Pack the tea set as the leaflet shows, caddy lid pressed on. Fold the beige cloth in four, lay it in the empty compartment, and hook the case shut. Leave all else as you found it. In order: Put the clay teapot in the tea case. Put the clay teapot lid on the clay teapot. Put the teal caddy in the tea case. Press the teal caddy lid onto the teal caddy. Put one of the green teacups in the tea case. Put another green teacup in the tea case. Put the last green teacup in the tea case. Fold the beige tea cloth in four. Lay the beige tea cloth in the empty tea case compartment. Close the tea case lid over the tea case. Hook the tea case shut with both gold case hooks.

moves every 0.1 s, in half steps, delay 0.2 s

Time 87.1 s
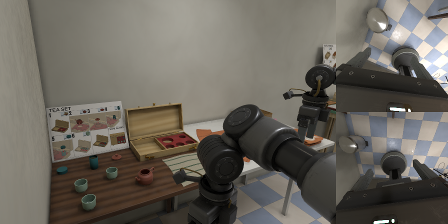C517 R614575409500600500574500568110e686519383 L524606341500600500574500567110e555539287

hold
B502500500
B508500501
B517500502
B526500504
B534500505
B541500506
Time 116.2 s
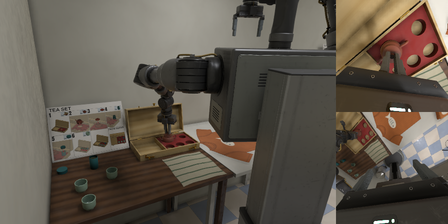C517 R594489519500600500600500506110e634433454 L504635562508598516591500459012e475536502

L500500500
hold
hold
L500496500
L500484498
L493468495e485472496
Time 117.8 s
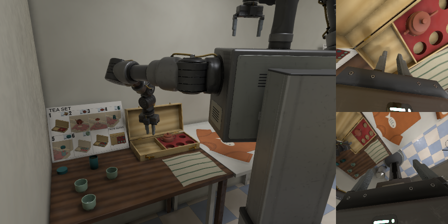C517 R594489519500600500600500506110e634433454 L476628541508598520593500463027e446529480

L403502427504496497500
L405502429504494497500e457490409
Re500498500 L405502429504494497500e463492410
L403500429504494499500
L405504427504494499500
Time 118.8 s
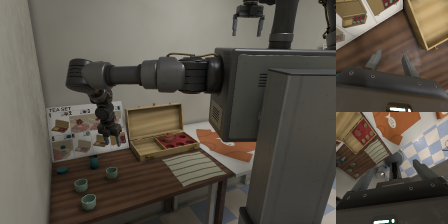C517 R594488519500600500600500506110e634433454 L428629506508596527596500472057e425528436

L432510451502496500500
L455508468
L477504483
hold
hold
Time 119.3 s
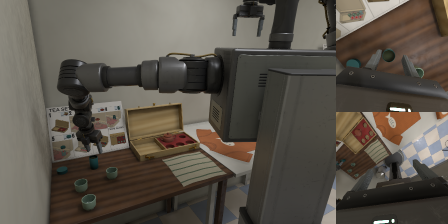C517 R594489519500600500600500506110e634433454 L409632492508595530597500475057e424528425

hold
hold
L500512500
L500526500
L502544500
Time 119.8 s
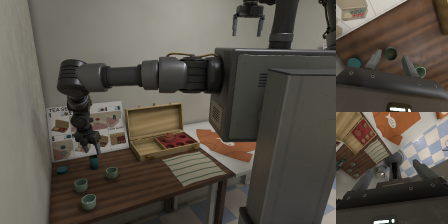C517 R594489519500600500600500506110e634433454 L408632491508595529597500475057e424528425

L502552500
L502546500
L500532498502500502460
L500516500502500502460
L500506498500498500460
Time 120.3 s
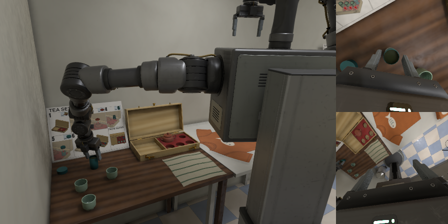C517 R594489519500600500600500506110e634433454 L408642492508595529597500475057e425531431

L500502500500498500460
L500500500500500500490
L500500500500500500490
L500500500500500500490
L500490500
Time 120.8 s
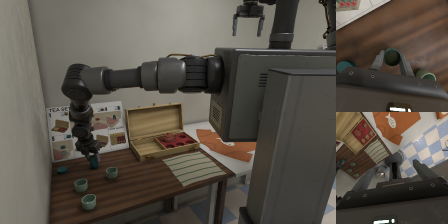C517 R594489519500600500600500506110e634433454 L408644491507595530597500476041e425532431

L500478500
L500458500
L502446500
L502448500
L502464500
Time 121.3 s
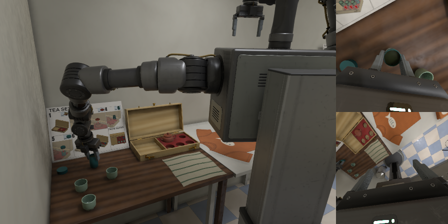C517 R594489519500600500600500506110e634433454 L408640491507595530597500476041e424531429

L500482502
L500494502
hold
hold
hold
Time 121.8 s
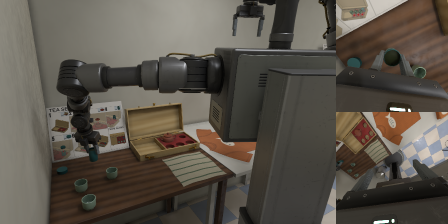C517 R594489519500600500600500506110e634433454 L408632492507595530597500476041e424528425

L515496508
L531494522
L561492544
L584488561
L599486569e503498548
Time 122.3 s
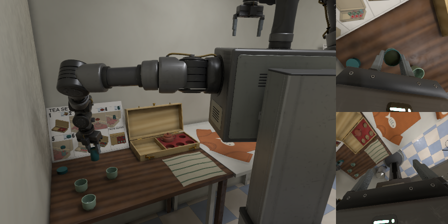C517 R594488519500600500600500506110e634433454 L411632493507595530597500476041e424528425

L601484570
L603486572
L603488570
L601486572
L603484572e524500585
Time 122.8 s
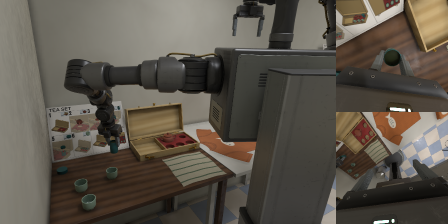C517 R594489519500600500600500506110e634433454 L434629509507595530597500476041e425528437

L603486572e529496589
L603486572
L603486572
L603484572
L601486572
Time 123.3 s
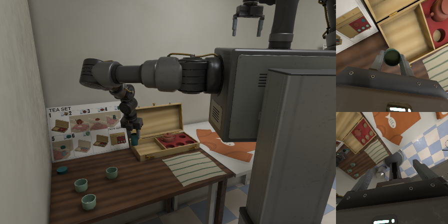C517 R594489519500600500600500506110e634433453 L459626527507595530597500476041e432528457

L603486572
L603486572e570498593
L604486574e576494590
L601484572e581494585
L603484570e586496580
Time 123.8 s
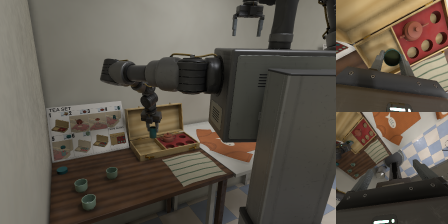C517 R594489519500600500600500506110e634433453 L484623544508595530597500476041e445529479

L603484572
L603486572
L604488574
L601494570
L590522562
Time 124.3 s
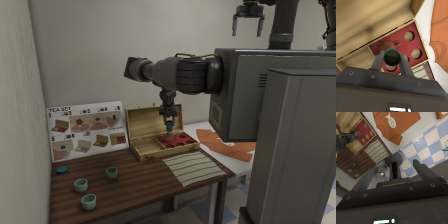C517 R594489519500600500600500506110e633433453 L509619562508595530597500476041e467528499

L572552548
L541564528e568542521
L516552514
L500528502
hold
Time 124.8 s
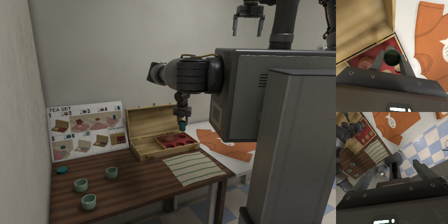C517 R595489519500600500600500506110e634433453 L529626575507595529597500476041e491535509

hold
hold
hold
L498516502
L498534502
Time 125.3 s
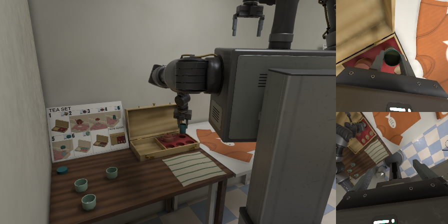C517 R594489519500600500600500506110e634433453 L529630575508595530597500476041e492537509

L498546500
L500546500
L500542500
L500536498
L500520500
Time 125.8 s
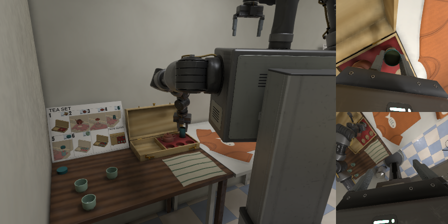C517 R594489519500600500600500506110e634433453 L529637576508595530597500476041e495542509

L500508498500500500513
hold
hold
hold
L502496500
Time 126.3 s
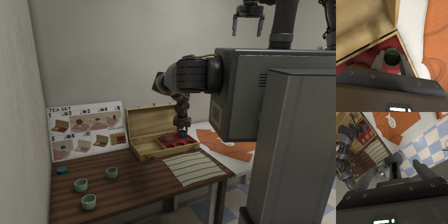C517 R594489519500600500600500506110e634433453 L529642576508595530597500476041e496546508

L502484500
L500466500
L492438497500498500500e472452502
L480420489500494500500
L456428474500484502500
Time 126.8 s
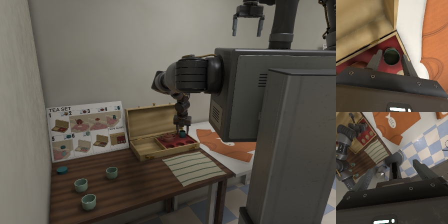C517 R594489519500600500600500506110e634433453 L529639576508595530597500476054e495544509

L429454456502476502500
L407482445502468500500
L396502440502464500500e407494455
L392512439502462500500
L394512437502464500510
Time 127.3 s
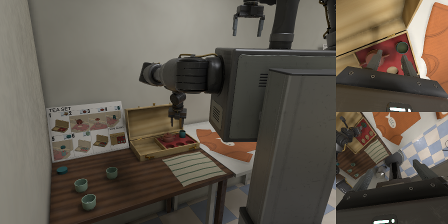C517 R595489519500600500600500506110e634433454 L516626569502595532600501490054e478534504

L394510437502464500500
L396510436500464500500
L394510437500462502500e435500443
L392510437502462502500e439494442
L394512437502462502500
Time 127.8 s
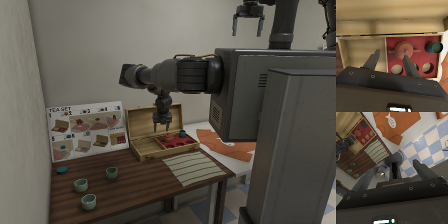C517 R594489519500600500600500506110e634433453 L490628554492594533598501522064e458535491

L396512436502464500500
L396510436502464500500
L394508437502464502500
L394508437502462502500
L396510434502462502500e463496439
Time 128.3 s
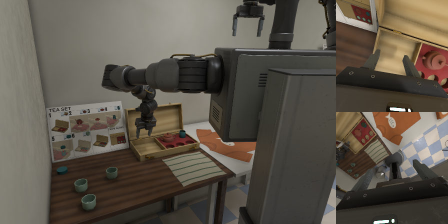C517 R594489519500600500600500506110e634433454 L464631538482593531586500551064e443535475

L396510436502464502500e467492442
L396510436500464502500
L394510437500464502500
L393510433500462502500
L393510433502462502500
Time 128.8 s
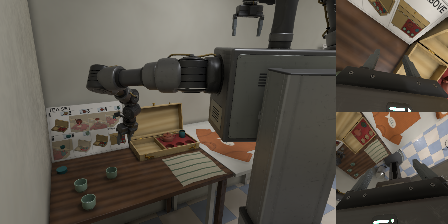C517 R594489519500600500600500506110e634433454 L439633523472593525566500575064e434534460

L396508434503462504500
L396508434501464504500
L397508434500464502500e489494469
L398510436500464502500
L396510436503462504500
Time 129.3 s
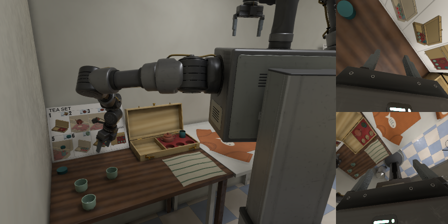C517 R594489519500600500600500506110e634433454 L412636507463592515539501592064e429535447

L396514434501464504500
L397516434501464504500
L402518435500464502500
L409518440500466502500
L427516454500474502500
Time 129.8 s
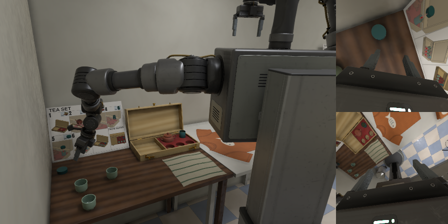C517 R594489519500600500600500506110e634433453 L387639491459591503509500600064e428536443

L453512470500484502500
L478506485500492502500
hold
hold
hold
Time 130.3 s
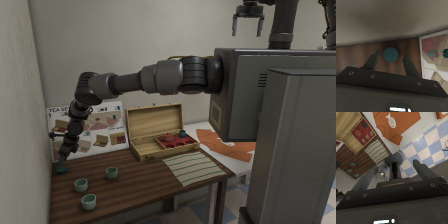C517 R594489519500600500600500506110e634433453 L371643481458591496490500599064e429540445

hold
L502514502e504518499
L503528504e509530507
L502534502e511534508
L500528502e510526511
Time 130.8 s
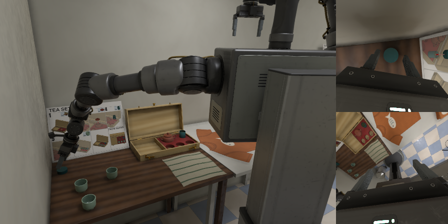C517 R594489519500600500600500506110e634433453 L371643481458591496489500599064e429541445

L500526500e509528509
L500526500500500500460
L502518500500500500460
L502510500500500500460
L500502500500500500460
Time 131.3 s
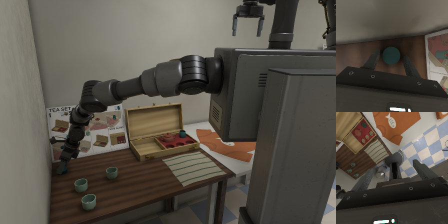C517 R594489519500600500600500506110e634433454 L371651481458591495489500599064e432549448

L500500500500500500460
L500500500500500500490
L500500500500500500490
L500500500500500500490
hold
L500492500
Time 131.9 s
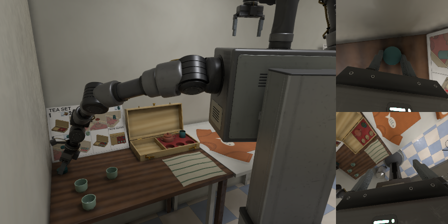C517 R594489519500600500600500506110e634433454 L371652481458591495489500599047e432550448

L500482500e494490485
L500466500e488482473
L500456498e486476470
L500460498
L500470500
L502486502
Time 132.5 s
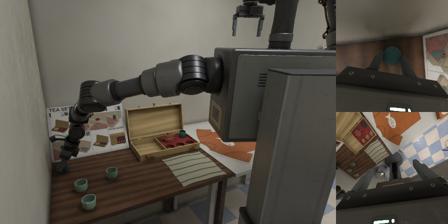C517 R594489519500600500600500506110e634433454 L371647481458591495489500599047e430547444

hold
L500500500
hold
hold
L515498508500504500500
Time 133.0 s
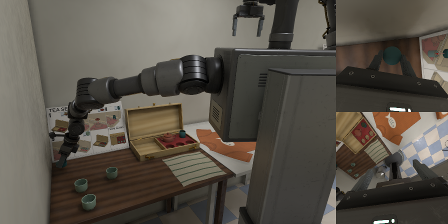C517 R594489519500600500600500506110e634433454 L371643481458591495489500599047e429545443

L533496519500508500500
L560492536500516500500
L582488549500520500500
L598486561500524500500
L602486564500526500500
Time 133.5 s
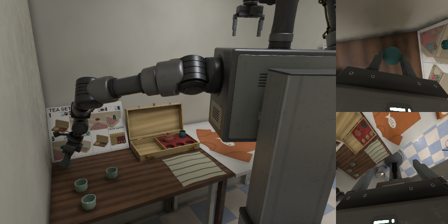C517 R594489519500600500600500506110e634433454 L377642485458591497495500600047e429543441

L604488566500528500500
L606488563500528498500
L606488565500528498500e509502533
L606486563500526500500
L606486565500526500500
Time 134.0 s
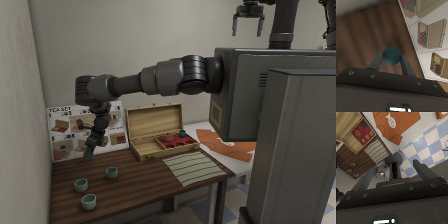C517 R594489519500600500600500506110e634433454 L402639500458590507517500599047e429542443

L604488564500526500500
L604488564500528500500
L604488564500528500500
L606486565500526500500e532526556
L606486565500526500500e539530559
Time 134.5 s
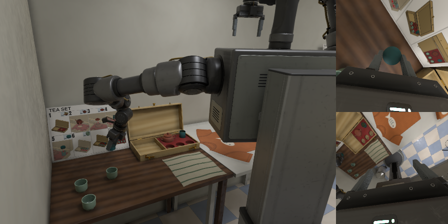C517 R594489519500600500600500506110e634433453 L427636515461590516539500592047e433545453

L608488563498526500500e541528561
L606486563500528500500e544516564
L606486563500526500500
L606488561500526500500
L606488563500526500500
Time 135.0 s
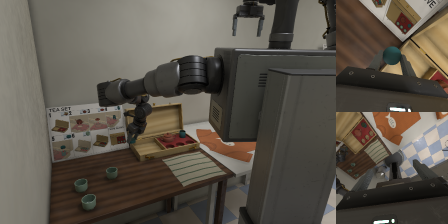C517 R594489519500600500600500506110e634433454 L453632531465590525559500581047e442551468

L604486564500528500500
L606486563500528500500
L608486563500528500500
L606486563500526500500e567498559
L606486561500526500500e569492557
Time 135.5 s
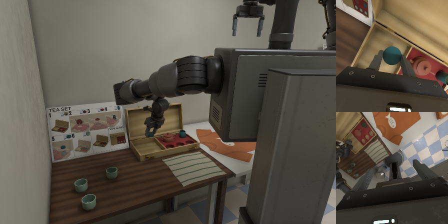C517 R594489519500600500600500506110e634433453 L479629546472591532576500566047e456553484

L608486563502526500500e573490554
L608486563502528500500
L606486561500528500500
L606488559500526500500
L602494560500526500500
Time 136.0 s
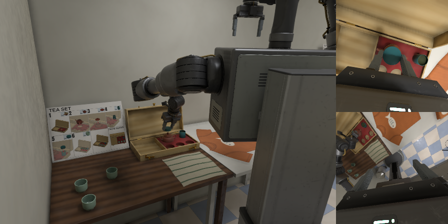C517 R594489519500600500600500506110e634432454 L505626562480590538588500547047e474552497

L591506554502524500500
L562522536502516500500
L531530518502508500500
L507524503
hold
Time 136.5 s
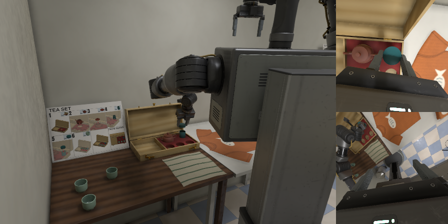C517 R595489519500600500600500506110e634432454 L528627575487591541596501528047e492551506

hold
hold
L500500500
L500506500
L498518500
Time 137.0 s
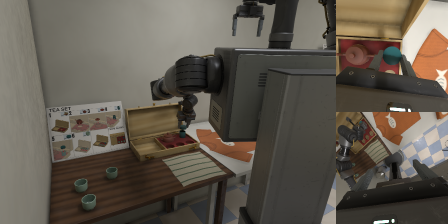C517 R594489519500600500600500506110e634432454 L529630575488590541596500527047e493553505

L498528500
L498530500
L498528500e504506499
L500524500
L502520500
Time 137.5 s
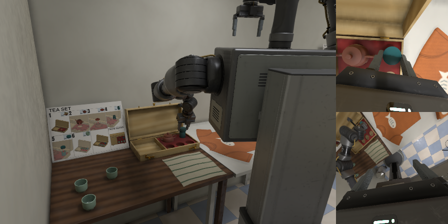C517 R594489519500600500600500506110e634432454 L528634575488590541596500528047e494555505

L502518498
L500518500
L500522500
L500524500
hold
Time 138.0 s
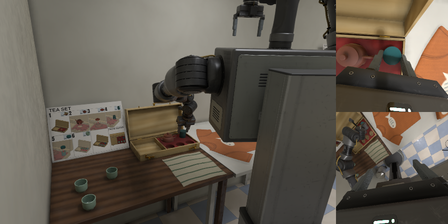C517 R594488519500600500600500506110e634433454 L529638575488590542596500528047e495557505

hold
hold
L500518498
L500508498
L500496498
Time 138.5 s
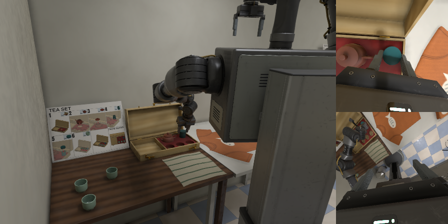C517 R594488518500600500600500506110e634433454 L529638575487590542596500528047e495557504

L500484498
L500474500
L500468500
L502476498
L500488498
